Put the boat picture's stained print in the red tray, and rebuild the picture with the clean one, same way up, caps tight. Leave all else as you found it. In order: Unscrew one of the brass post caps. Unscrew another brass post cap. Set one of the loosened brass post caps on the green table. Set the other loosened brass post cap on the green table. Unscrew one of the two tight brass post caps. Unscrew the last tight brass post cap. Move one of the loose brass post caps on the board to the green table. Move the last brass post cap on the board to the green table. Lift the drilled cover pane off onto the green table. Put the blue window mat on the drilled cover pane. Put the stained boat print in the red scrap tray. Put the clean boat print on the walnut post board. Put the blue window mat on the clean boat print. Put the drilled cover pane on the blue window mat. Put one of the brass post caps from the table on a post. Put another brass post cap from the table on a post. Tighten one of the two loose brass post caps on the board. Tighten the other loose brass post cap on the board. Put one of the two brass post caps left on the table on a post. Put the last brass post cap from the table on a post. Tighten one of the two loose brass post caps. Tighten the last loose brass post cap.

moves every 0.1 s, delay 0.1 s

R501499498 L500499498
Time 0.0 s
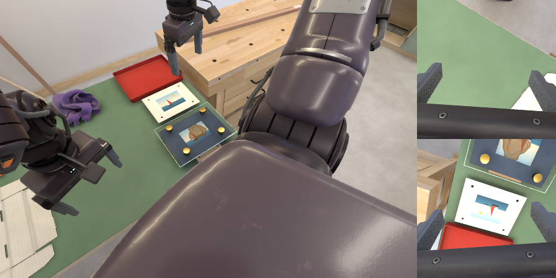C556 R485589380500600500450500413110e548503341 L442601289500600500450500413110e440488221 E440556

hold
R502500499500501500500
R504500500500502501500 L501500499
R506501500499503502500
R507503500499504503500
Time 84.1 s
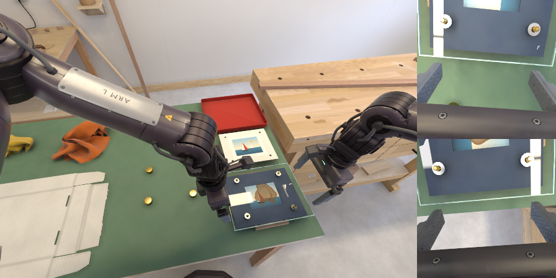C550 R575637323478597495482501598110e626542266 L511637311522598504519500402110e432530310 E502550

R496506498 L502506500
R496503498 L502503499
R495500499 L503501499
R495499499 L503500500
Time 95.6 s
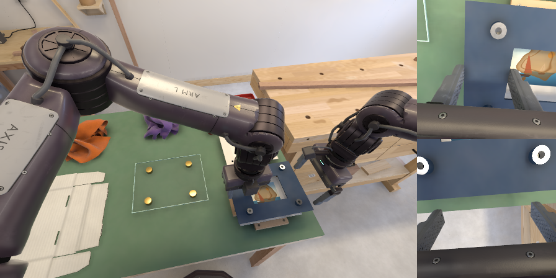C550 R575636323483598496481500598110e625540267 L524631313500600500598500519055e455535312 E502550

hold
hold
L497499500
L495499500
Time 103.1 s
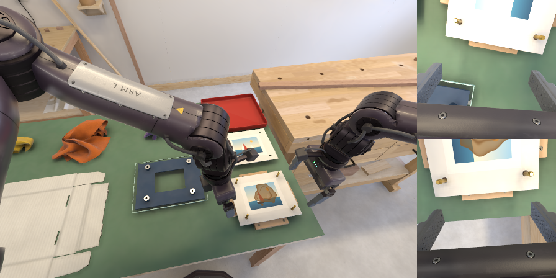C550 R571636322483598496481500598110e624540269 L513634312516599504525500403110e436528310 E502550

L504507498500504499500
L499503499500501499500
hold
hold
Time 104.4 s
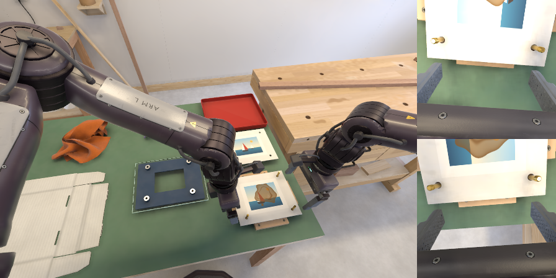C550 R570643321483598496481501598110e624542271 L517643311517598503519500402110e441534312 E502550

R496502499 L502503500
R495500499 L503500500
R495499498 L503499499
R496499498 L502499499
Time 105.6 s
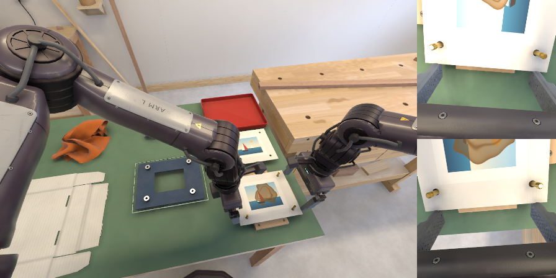C550 R568643321484599496482500598110e623543272 L518643312516599503519500402110e444535312 E502550

R496485499 L503485500
R496483499 L503482500
R496481498500500501500e500492498 L503480499
R496480498 L503480500
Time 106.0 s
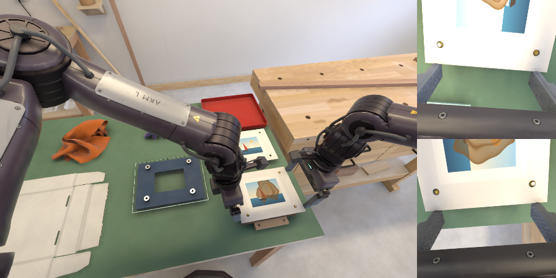C550 R568637321484599497482500598110e624541271 L518637312516599503519500402110e442532312 E502550

R496483498 L503482500
R496488499 L502487500
R496493499 L503492500
hold
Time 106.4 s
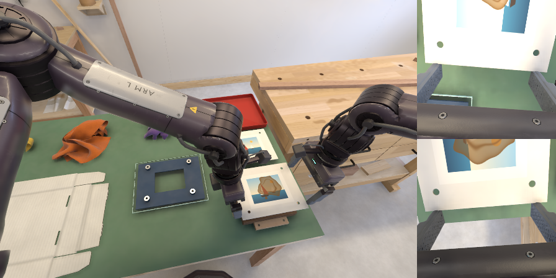C550 R568631321484599497482500598110e624539270 L518631312516599503518500402110e441529311 E502550

hold
hold
B505501500
B515501500
B526502501
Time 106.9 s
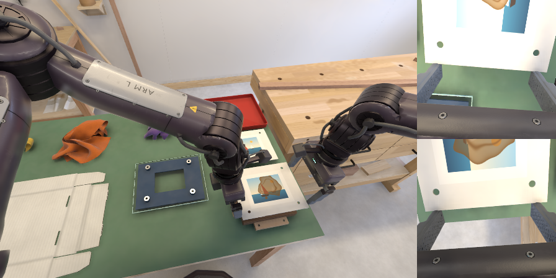C550 R568631321484599497482500598110e624539270 L518631312516599503518500402110e441528311 E502550

B534503501
B540505501
L502498500 B544505501
B545505501
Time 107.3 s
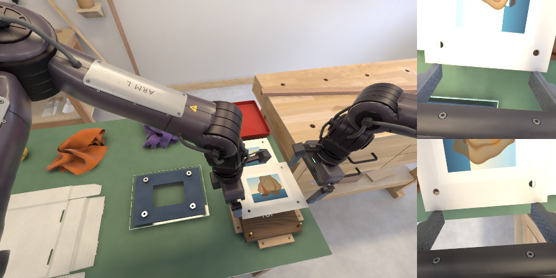C550 R568631322484599497482501598110e624539270 L518632312516599503518500402110e441528311 E502550

B543504501
R497498497 B538504500
B531503500
B523502500
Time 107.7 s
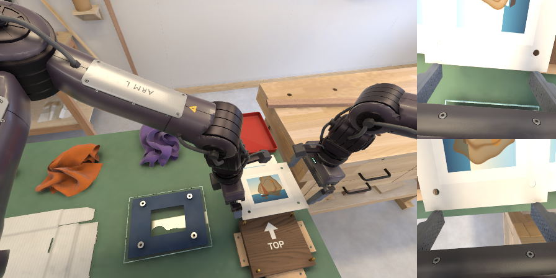C550 R568631321484599496482501598110e624539269 L518631311516599503519500402110e441528310 E502550

B514501501
hold
hold
hold
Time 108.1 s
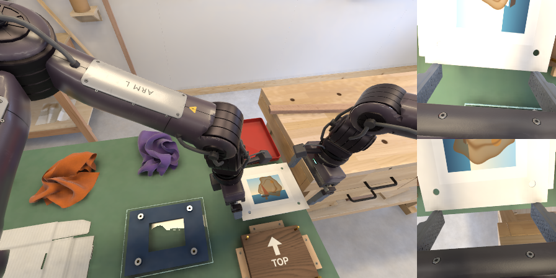C550 R568631320484599496482501598110e624539268 L518631311516599503519500402110e441528309 E502550

hold
hold
hold
hold
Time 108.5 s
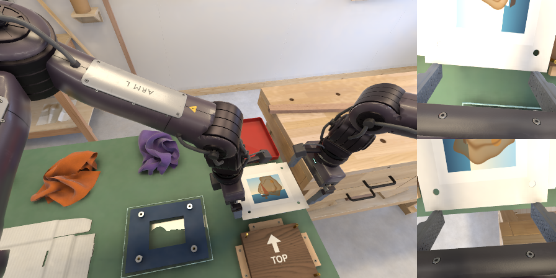C550 R568631321484599497482500598110e624539270 L518631312516599503519500402110e441528311 E502550

hold
hold
hold
hold
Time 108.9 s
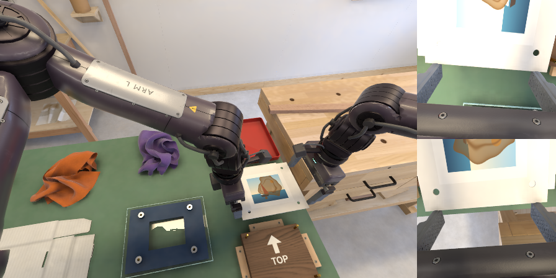C550 R568631321484599497482500598110e624539270 L518631312516599503519500402110e441528311 E502550

R495499504 L501498506
R493499511 L500498512
R491499521 L498498522
R489499531 L496499532
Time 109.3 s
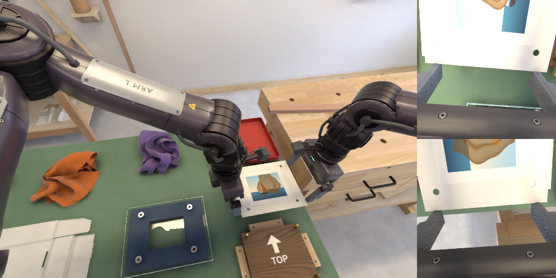C550 R568631324484599497482500598110e623538272 L517631314516599503518500402110e440528311 E502550

R487498541 L493499542
R485498547 L492498549
R485498550 L491497552
R484498551 L491498552
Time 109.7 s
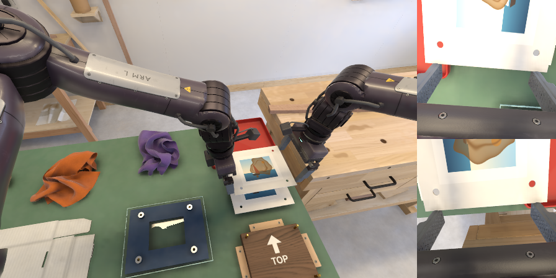C550 R564631341484599496482501598110e614537284 L514631331516599503518500402110e438529310 E502550

R484498551 L491498551
R485499549 L491499550
R486503542 L493502544
R488506534 L494506535
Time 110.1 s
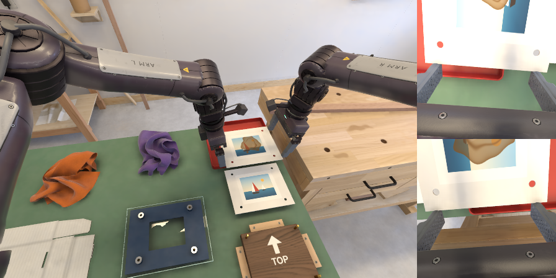C550 R559631363484599496482501598110e597538299 L509631353516599502518499402110e441531311 E502550

R490508523 L497508524
R493509513 L499508514
R495508505 L501507506
R496506500 L502505501
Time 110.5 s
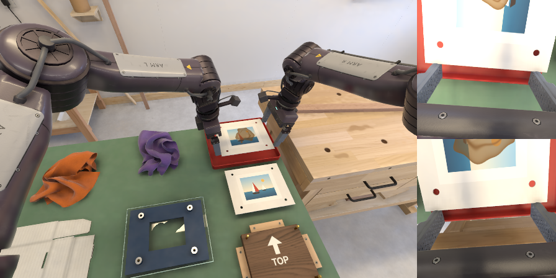C550 R557635374484599496482501598110e584542305 L506635364516599502518499402110e446535312 E502550

L502503499
R496500498
hold
hold
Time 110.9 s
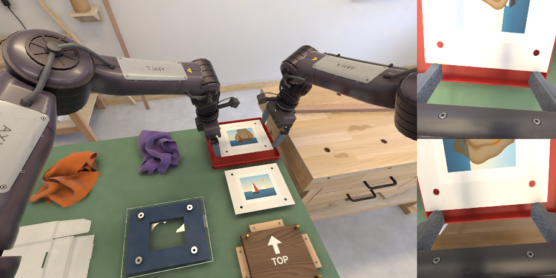C550 R556637375484599497482500598110e583543306 L506637365516599503519500402110e446537312 E502550

R495501498 L502500499
R495504498500500500500 L501504499
R495509498501500499500 L501508500500500501500
R495512498501500497500 L501511500500500503500
